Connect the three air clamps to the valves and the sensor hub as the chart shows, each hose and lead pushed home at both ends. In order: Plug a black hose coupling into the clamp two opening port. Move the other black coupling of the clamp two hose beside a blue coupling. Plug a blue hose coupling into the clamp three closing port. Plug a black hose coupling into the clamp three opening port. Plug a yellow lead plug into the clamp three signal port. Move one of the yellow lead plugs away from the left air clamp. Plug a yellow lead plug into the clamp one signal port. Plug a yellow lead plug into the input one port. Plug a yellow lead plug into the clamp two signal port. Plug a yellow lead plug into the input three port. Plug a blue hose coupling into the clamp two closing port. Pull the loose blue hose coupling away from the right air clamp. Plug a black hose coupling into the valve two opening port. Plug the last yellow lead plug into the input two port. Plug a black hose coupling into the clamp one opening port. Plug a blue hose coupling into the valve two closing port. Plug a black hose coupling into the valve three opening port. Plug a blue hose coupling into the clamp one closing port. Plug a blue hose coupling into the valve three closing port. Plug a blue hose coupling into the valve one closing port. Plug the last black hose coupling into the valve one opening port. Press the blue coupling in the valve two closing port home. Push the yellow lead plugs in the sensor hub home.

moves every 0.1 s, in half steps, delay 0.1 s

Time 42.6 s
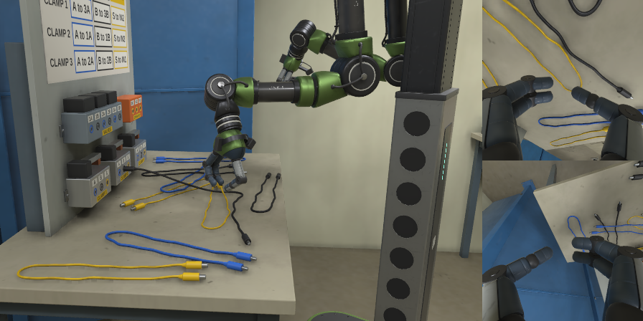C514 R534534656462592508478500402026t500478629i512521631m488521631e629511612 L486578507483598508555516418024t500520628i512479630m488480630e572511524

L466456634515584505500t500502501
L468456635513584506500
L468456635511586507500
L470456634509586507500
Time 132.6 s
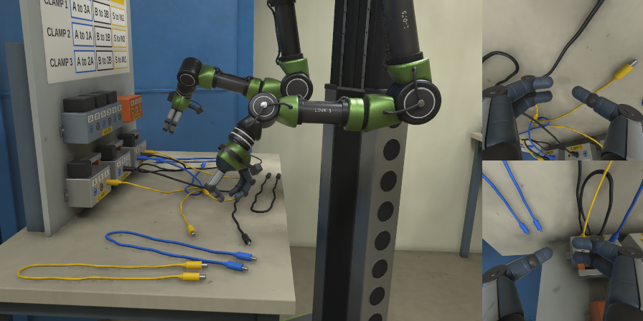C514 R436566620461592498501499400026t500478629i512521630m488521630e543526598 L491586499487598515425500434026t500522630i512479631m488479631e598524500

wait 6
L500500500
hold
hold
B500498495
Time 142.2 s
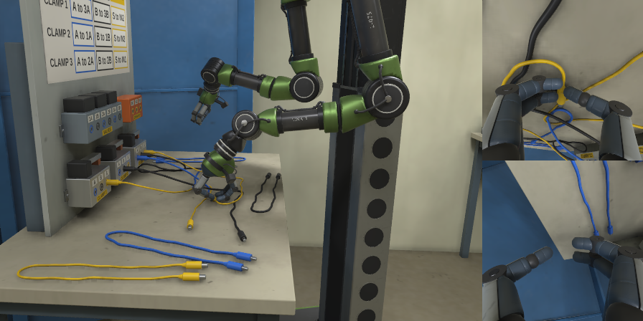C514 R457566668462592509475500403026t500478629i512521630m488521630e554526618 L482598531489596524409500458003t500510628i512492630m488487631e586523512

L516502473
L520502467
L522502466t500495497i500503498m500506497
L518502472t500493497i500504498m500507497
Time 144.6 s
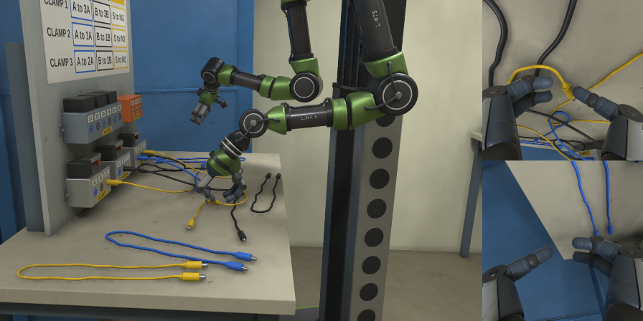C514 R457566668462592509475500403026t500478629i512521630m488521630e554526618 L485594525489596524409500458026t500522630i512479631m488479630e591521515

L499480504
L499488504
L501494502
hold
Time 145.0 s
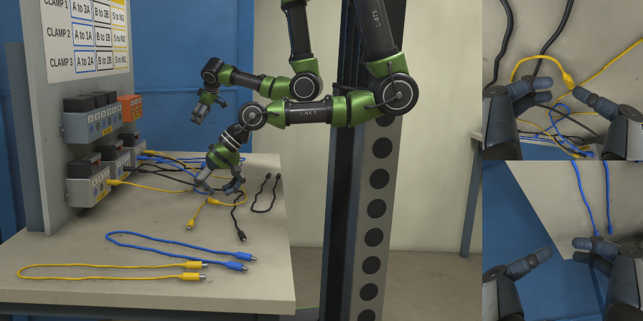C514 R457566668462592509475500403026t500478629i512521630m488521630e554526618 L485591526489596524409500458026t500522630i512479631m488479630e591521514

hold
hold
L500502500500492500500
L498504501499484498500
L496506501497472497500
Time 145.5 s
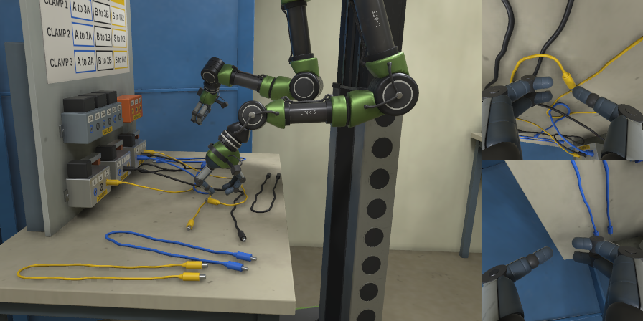C514 R457566668462592509475500403026t500478629i512521630m488521630e554526618 L485591526489596524410500456026t500522630i512479631m488479630e591521514

L494508502497462497500
L494510502495456498500
L494510502495454498500
L492510503495454498500
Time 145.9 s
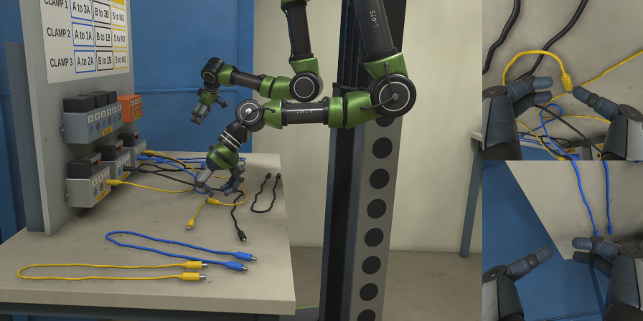C514 R457566668462592509475500403026t500478629i512521630m488521630e554526618 L484592526486597519421501439026t500522630i512479631m488479630e588522510

L492510503494454496500
L492514503494460496500
L494518502497468497500
L498522501497480499500
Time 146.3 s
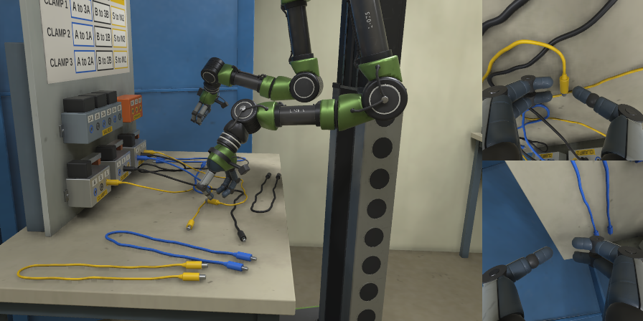C514 R457566668462592509475500403026t500478629i512521630m488521630e554526618 L482594526484598513438500421026t500522630i512479631m488479630e583524508

L500524500
L502520499
L500516500t500495500i500504500m500504500
L502512499i500505500m500505500
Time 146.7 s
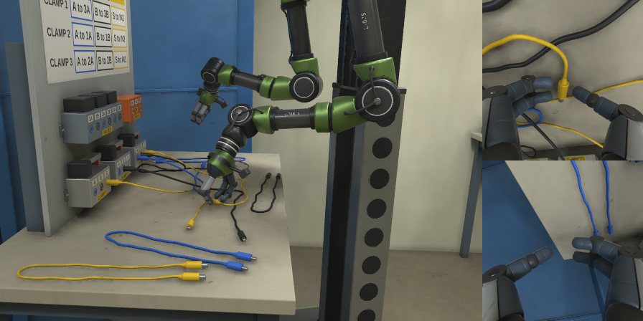C514 R457566668462592509475500403026t500478629i512521630m488521630e554526618 L482598526483598511443500418026t500522630i512479631m488479630e581524508

L500508500t500494500i500505500
L502508499t500495500i500505500m500505500
Lt500495500i500504500m500505500
Lt500495500i500504501m500505500
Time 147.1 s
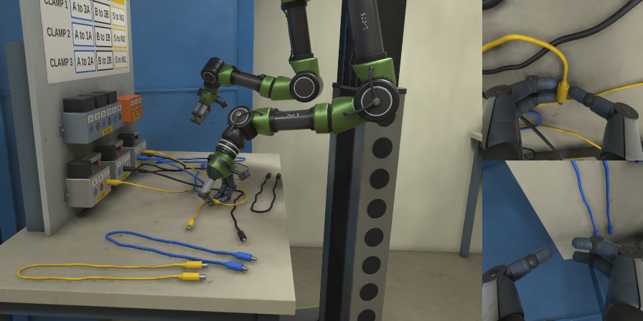C514 R457566668462592509475500403026t500478629i512521630m488521630e554525618 L482599526483598511443499418013t500515629i512485630m488484630e581524509

Lt500501500i500499501m500505500
Lt500497498i500502499m500502498
Lt500492495i500505498m500505497
Lt500488493i500508497m500507495
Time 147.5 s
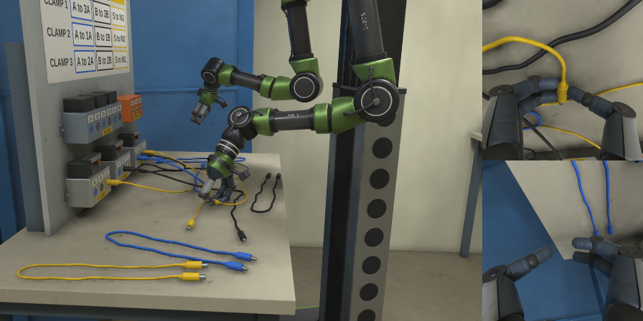C514 R457566668462592509475500403026t500478629i512521630m488521630e554526618 L482599526483598511443499418011t500514629i512486629m488487630e581524509

hold
Lm500508496
L504500499
L504490499
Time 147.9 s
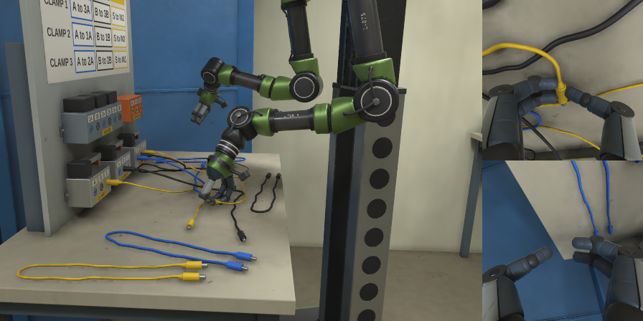C514 R457566668462592509475500403026t500478629i512521630m488521630e554526618 L482599527483598511443500418007t500511627i512487629m488487630e581524509

L504472499i500508497
L502450499t500492496i500507497m500507497
L500424500t500494498i500506498m500505498
L500404500
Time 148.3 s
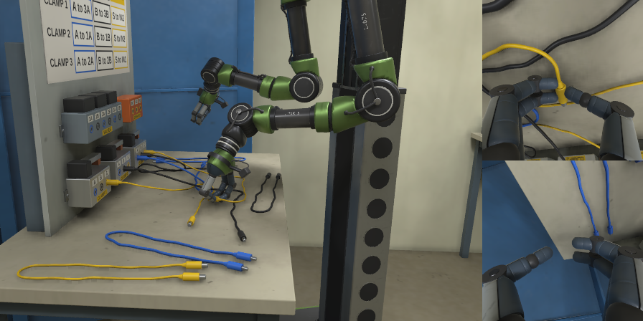C514 R456566668462592509475500403026t500478629i512521630m488521630e554526618 L482594526483598511443500418007t500511627i512487630m488488630e582524508

L500388500t500494497m500506497
L501380502
L496380508502498499500t500492495i500507496m500507496
L487386517502496499500t500491495i500508496m500508496
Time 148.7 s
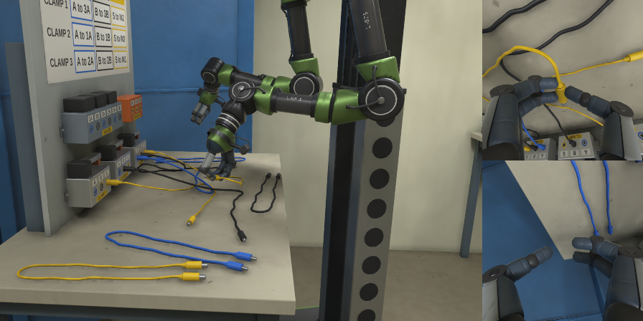C514 R457566668462592509475500403026t500478629i512521630m488521630e554526618 L482577526483598511443500418007t500511628i512487630m488487630e583524508

L471400536506492500500t500490494i500509495m500509495
L450414556509488501500
L431430578513482500500
L415440595515476501500t500494497i500507497m500507497
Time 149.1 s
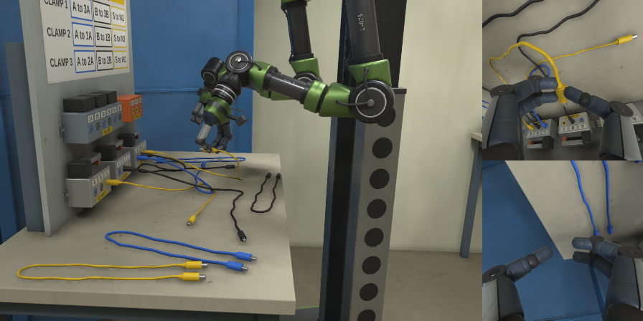C514 R457566668462592509475500403026t500478629i512521630m488521630e554526618 L476560533482597514447502415006t500510627i512487630m488487630e571527511

L405448607515474501500
L403450612515472501500
L401452615515472501500
L403452614515472501500
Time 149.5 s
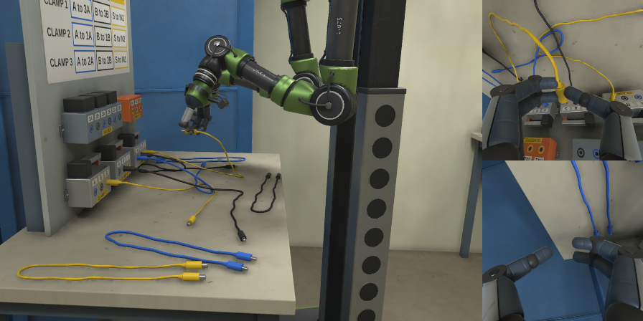C514 R456566668462592509475500403026t500478629i512521630m488521630e554526618 L461552550479596519460509409006t500510628i512487631m488487631e549528521

L403452612515472501500
L404454610515472499500t500492496i500508496m500508496
L404462599512472498500t500491495
L409474584509474497500t500492496
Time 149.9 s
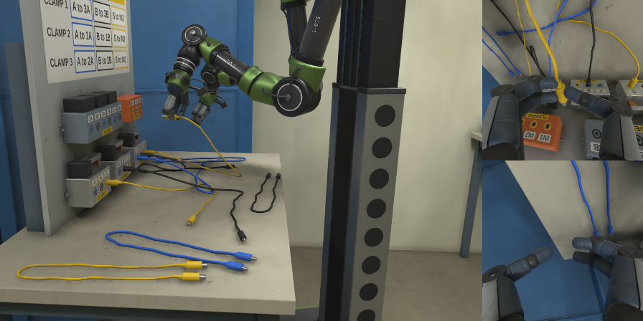C514 R456566668462592509475500403026t500478629i512521630m488521630e554525618 L444545568476594523476517404006t500510628i512487631m488487631e528522534

L419490564504478494500t500491495m500509495
L430502542502484493500t500490494i500510495m500510495
L448510521500490494500
L463512509501494496500
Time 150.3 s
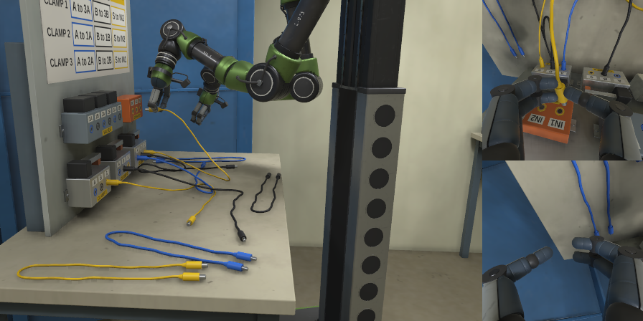C514 R456566668462592509475500403026t500478629i512521630m488521630e554525618 L431543579477595522488519403006t500510628i512487631m488487631e515514542

L477510502
L487506500t500494496i500507496m500507496
Lt500494497
hold
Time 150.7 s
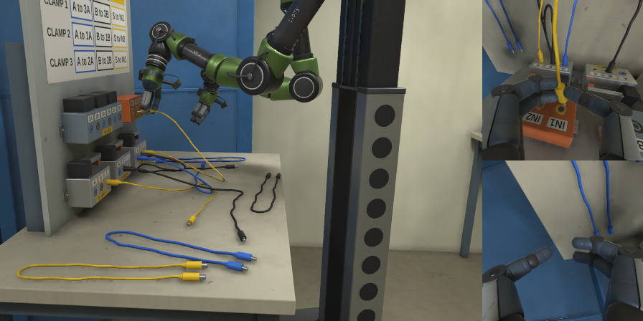C514 R456566668462592509475500403026t500478629i512521630m488521630e555525618 L427545580478595521490520402006t500510628i512487631m488487631e512513543

hold
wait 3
L505498496
hold
hold
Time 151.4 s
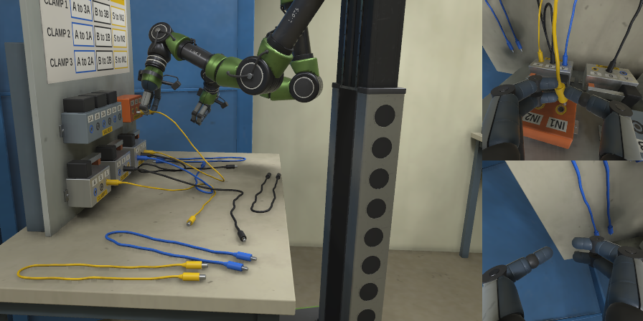C514 R456566668462592509475500403026t500478629i512521630m488521630e554525618 L427545580478595521490520402006t500510628i512487631m488487631e512513543

hold
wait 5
L501496497501508502500
L499494496499516504500
L496492495500526506500
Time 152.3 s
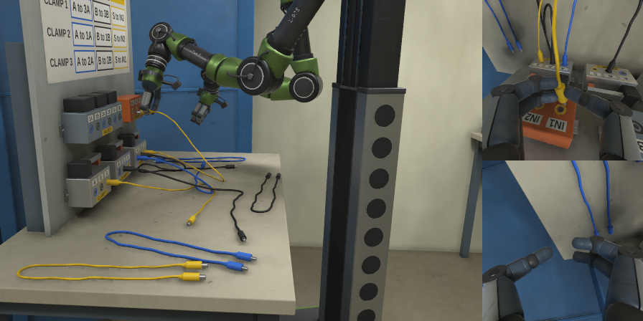C514 R456566668462592509475500403026t500478629i512521630m488521630e554525618 L427545580478595522488520403006t500510628i512487631m488487631e513513542

L494492496501532508500
L492494496500528506500
L490498497499520504500
L489500498
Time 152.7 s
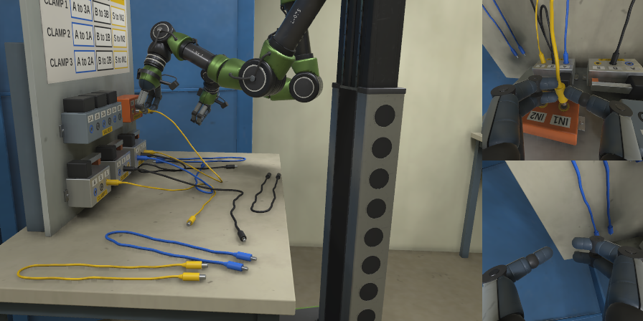C514 R456566668462592509475500403026t500478629i512521630m488521630e555525618 L425544579478594525472519406006t500510628i512487631m488487631e514514541

L487502498501504502500
L487502500
L489500500
L491496499
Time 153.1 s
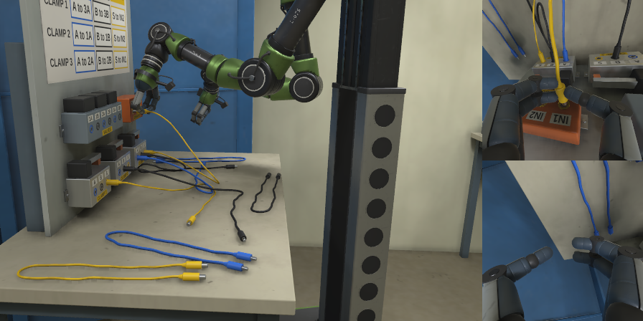C514 R456566668462592509475500403026t500478629i512521630m488521630e554525618 L423545579479594526469519407006t500510628i512487631m488487631e513513541

L493496498t500493496m500508496
L493496498t500492495i500508495m500509495
Lt500491494i500509495m500510495
Lt500490494i500510495
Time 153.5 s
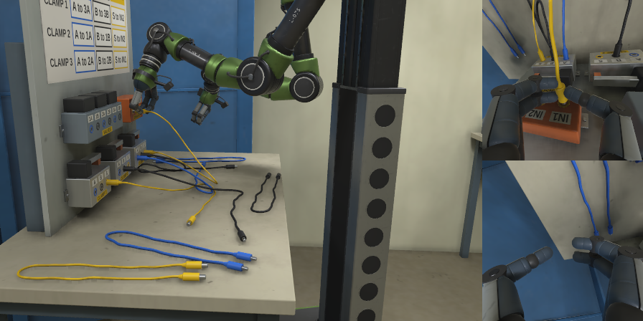C514 R457566668462592509475500403026t500478629i512521630m488521630e554526618 L422545579478594526469519407006t500510628i512487631m488487631e512513541

hold
hold
L497498497t500489493i500511494m500512494
L490498497t500487491i500513493m500514492
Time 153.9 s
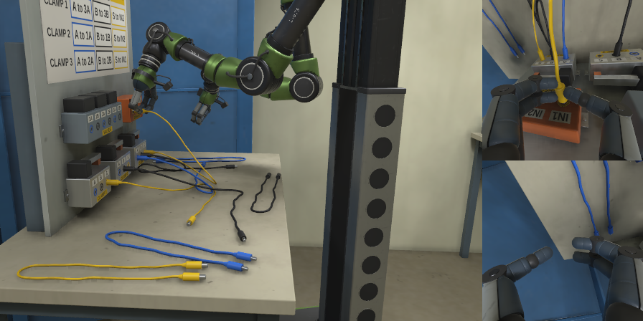C514 R457566668462592509475500403026t500478629i512521630m488521630e554526618 L422545579478594526469519407005t500509627i512487631m488487631e512513541

L484498497
L478498497t500487491i500514492
L476496498
L473496497
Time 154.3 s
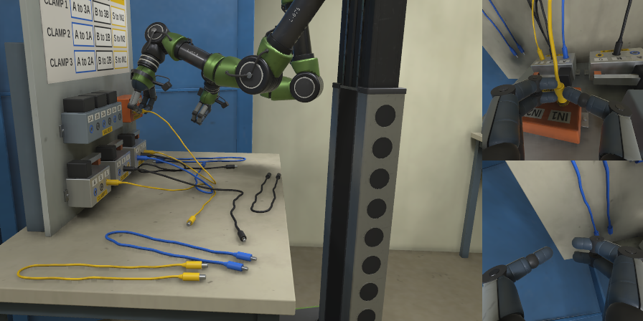C514 R457566668462592509475500403026t500478629i512521630m488521630e554526618 L420545580479594526469519407004t500508626i512487631m488487631e510512542

hold
L480496499
hold
hold
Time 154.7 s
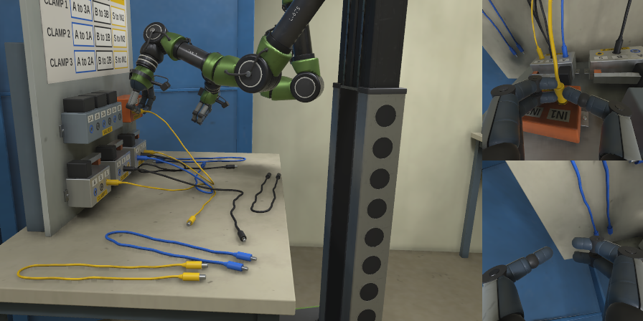C514 R457566668462592509475500403026t500478629i512521630m488521630e554526618 L420545579479594526469519407004t500508626i512487631m488487631e510511542

hold
L489498498
L495498498
L501498497
L508498497
L508498497
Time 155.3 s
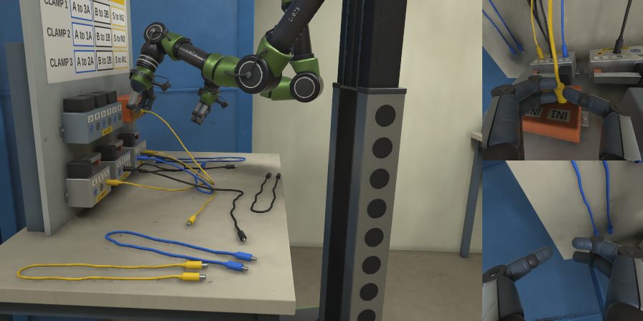C514 R457566668462592509475500403026t500478629i512521630m488521630e554526618 L420545579478594526469519407004t500508626i512487631m488487631e511512541

hold
hold
hold
Lt500489493i500512493m500513492
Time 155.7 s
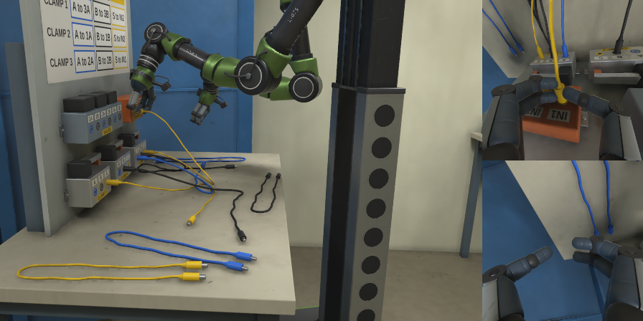C514 R456566668462592509475500403026t500478629i512521630m488521630e554525618 L420545579478594526469519407004t500508626i512488631m488487631e511513541

hold
Lt500494496i500508495m500509495
Lt500503501i500500498m500501498
Lt500510503i500494500m500495499
Lt500511503i500493500m500494499
Lt500511503i500494500m500494500
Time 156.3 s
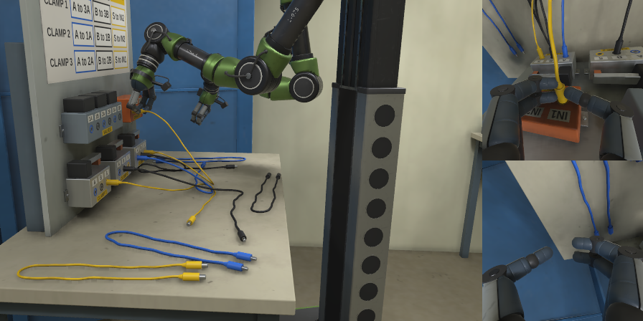C514 R456566668462592509475500403026t500478629i512521630m488521630e555525618 L420545579478594526469519407012t500514628i512484631m488485630e511513541

Lt500505501m500497500
Lt500501500i500499500
hold
Li500501500
R501498497
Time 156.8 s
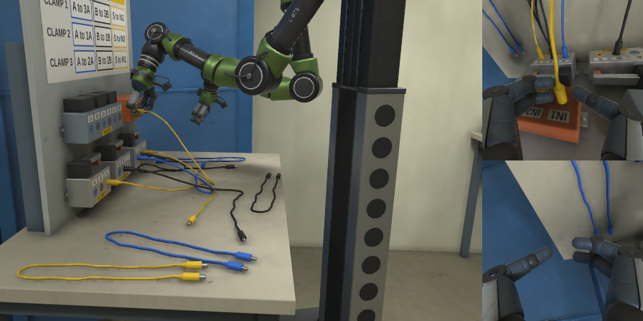C514 R456566668462592509475500403026t500478629i512521630m488521630e555525618 L421545579478594526469519407023t500520629i512480631m488481630e511513541

R493494492498502505500
R479488482495504510500
R457478464490508521500 L506494498
R439470443484514531500 L509488497
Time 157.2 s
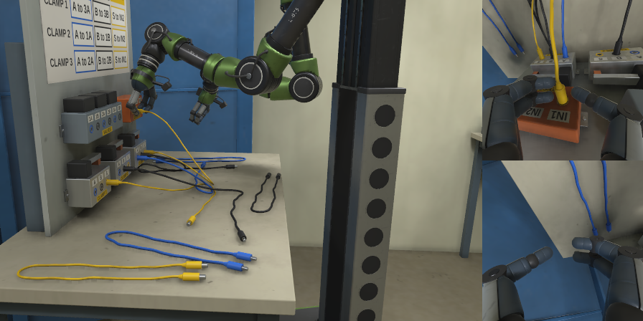C514 R453565666458590508474496404026t500478629i512521630m488521630e554526619 L421545579478594526469519407022t500520629i512481631m488481630e511513541

R426460419475520543500 L521478494
R421454401468524552500 L534470488
R428450384461528557500 L553466470499500503500
R440450375455532557500 L569470449498500505500t500502500i500498500m500498500
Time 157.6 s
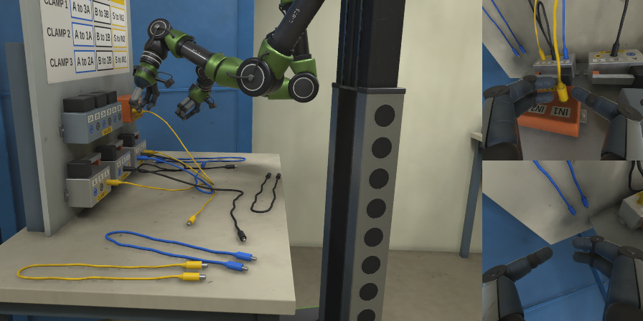C514 R440558651437577502466474410026t500478629i512521630m488521630e554526622 L425541578478594526469519407022t500520629i512481631m488481630e514514540

R453452366447536553500 L585484422495500508500
R467454363442538551500 L594502402493500509500
R480456358439538543500 L599524385491500510500
R494458355437540538500 L599542379489500510500
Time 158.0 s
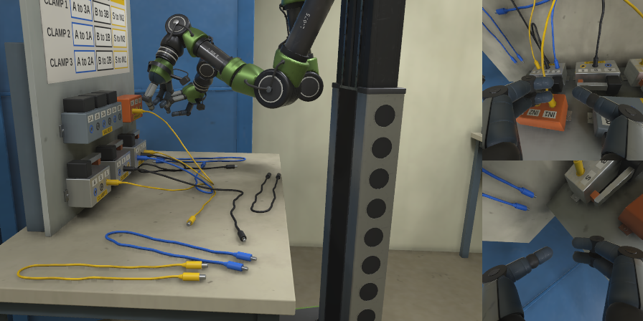C514 R432550630417555498461439431026t500478629i512521630m488521630e556525627 L439540564473594523468514406026t500522629i512479631m488479630e528522531

R507460350434542530500 L598556377489500510500
R519462348432544525500 L596566378489502510500
R534464349434544518500 L595574382491502510500
R550468350436544511500 L591580388491502510500
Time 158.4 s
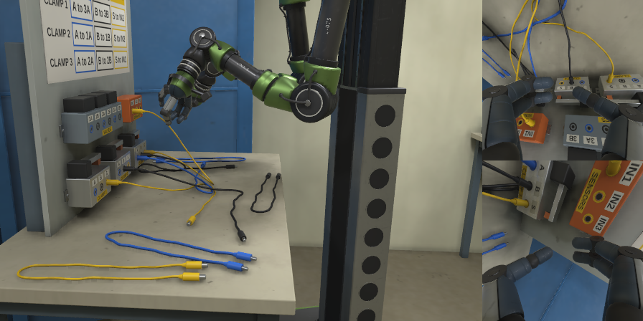C514 R434543605409541503460414468026t500478629i512521630m488521630e554525634 L454550544468593518467507406026t500522629i512479631m488479630e552528519

R566472355440542505500 L583582400490502508500
R580478362444540499500 L569576415492502507500
R586484379451534494500 L553562436
R585488401461528493500 L537546457495500504500
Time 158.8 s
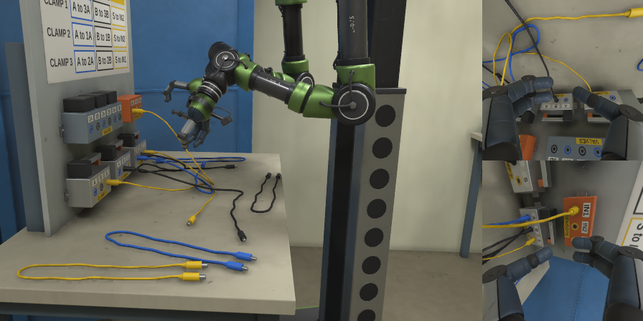C514 R445539583410542511458409506026t500478629i512521630m488521630e546527636 L466563529464592514466501406026t500522629i512479631m488479630e572526511

R572494429472520493500 L521526475
R553496453483514495500
R532500476490508497500
hold
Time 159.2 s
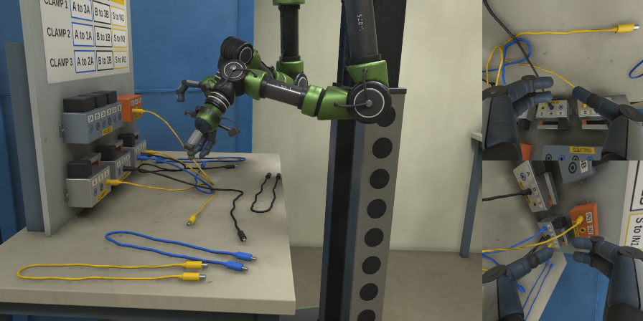C514 R455539573412546514457412521026t500478629i512521630m488521630e542527636 L468566525464592513466500406026t500522629i512479631m488479630e577526511

hold
hold
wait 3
L501500504
hold
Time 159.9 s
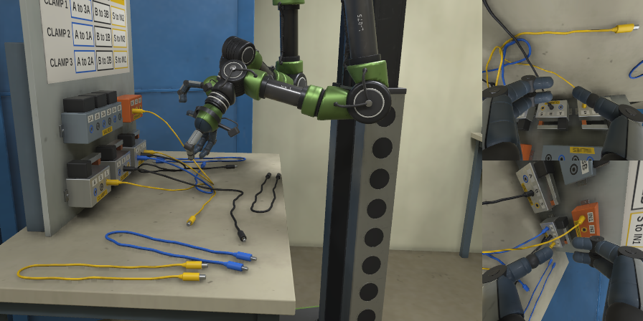C514 R456539573413547514457413522026t500478629i512521630m488521630e542527636 L468566526464592513466500406026t500522629i512479631m488479630e577526511

hold
L501500502
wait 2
B500503501
B500511506
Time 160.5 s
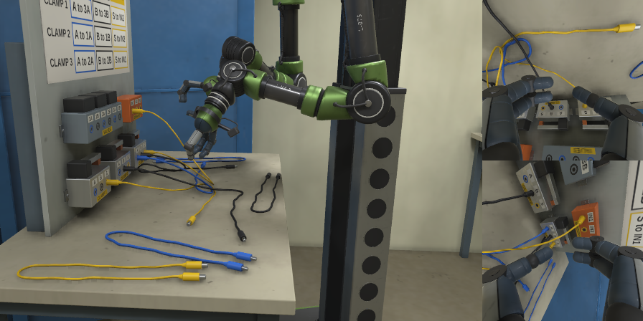C514 R456539573413547514457413522026t500478629i512521630m488521630e542527636 L468566526464592513466500406026t500522629i512479631m488479630e576526510

R504498499 B499523512
B498535519
L504500488503500501500 B498546524
B498554529
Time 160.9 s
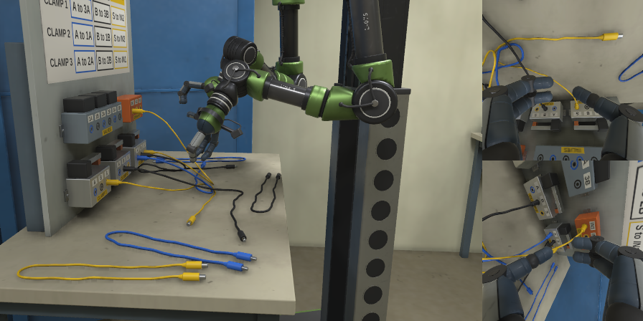C514 R458539559412547510456413521026t500478629i512521630m488521630e542527622 L472566513463592511470499405026t500522629i512479631m488479630e583526499

R504498494500500500500 B497560532
B496563534
B496564534
B497562534
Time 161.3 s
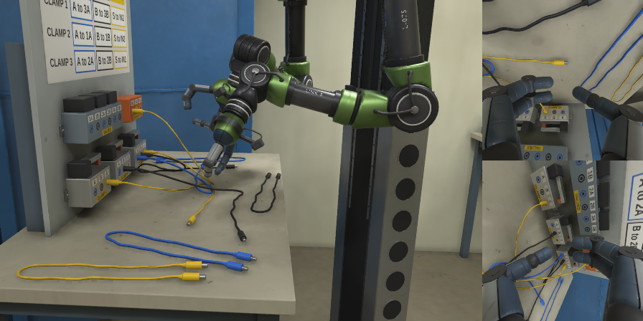C514 R467539524412547503454413517026t500478629i512521630m488521630e545527595 L485566479462592508479500402026t500522629i512479631m488479630e597526476

B497558532
R501500502 L501498504 B497551528
B498542522
B499531517
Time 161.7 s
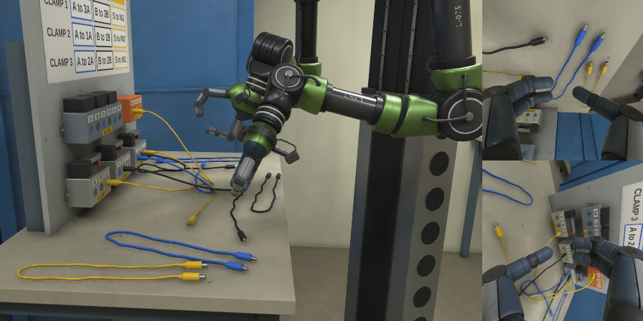C514 R478539493412547495453413512026t500478629i512521630m488521630e549527573 L500566450461592505487500401026t500522629i512479631m488479630e611526458

B500519510
hold
hold
hold
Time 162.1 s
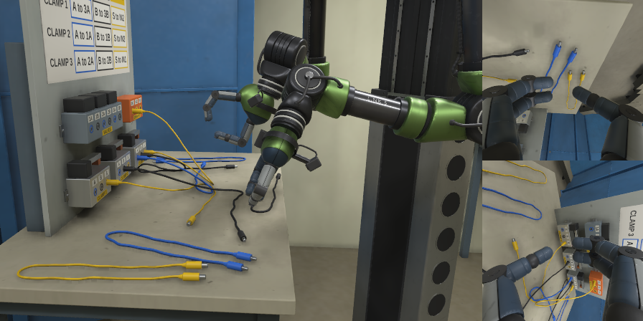C514 R482539485412547493453413511026t500478629i512521630m488521630e550527568 L505566442461592504490500401026t500522629i512479631m488479630e613526454

hold
hold
hold
hold
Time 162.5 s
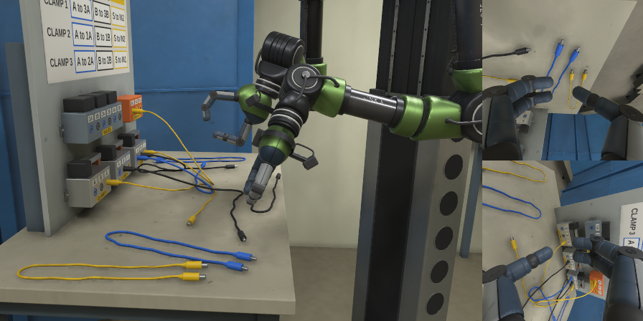C514 R481539486412547493453413512026t500478629i512521630m488521630e550527568 L504566443461592504490500401026t500522629i512479631m488479630e614526454

hold
hold
R499506496496504495500
R498516484492510490500
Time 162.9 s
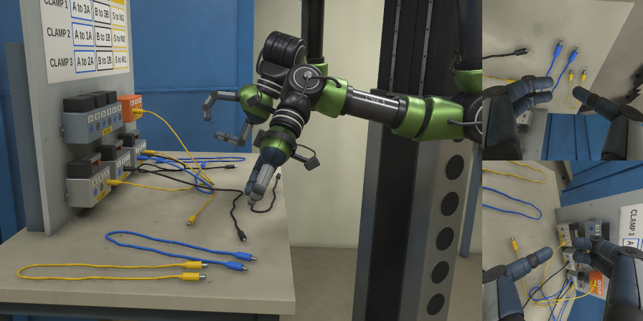C514 R481539485412547493453413512026t500478629i512521630m488521630e550527567 L505566443461592504490500401026t500522629i512479631m488479630e614526454

R496532465484520480500
R494546449477530472500
R489560434472542463500
R488568426467548457500
